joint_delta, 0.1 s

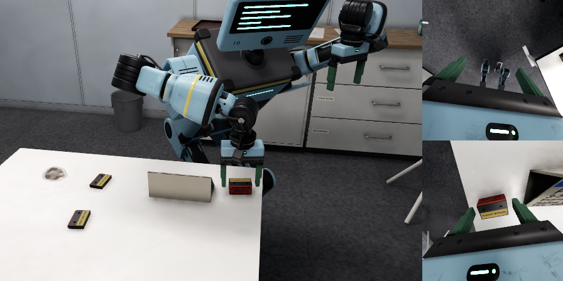R joints -4 131 47 108 115 -75 -104, 530 -290 35, -1 2 -100, -51 -86 -1, 82. L joints 163 25 -82 88 -61 111 -110, 503 109 243, 0 0 -100, 0 -100 0, 110. Torso joints 152. Camera 1267 -873 652, -74 49 -46, 54 84 2

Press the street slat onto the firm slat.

R514501507492514482494500
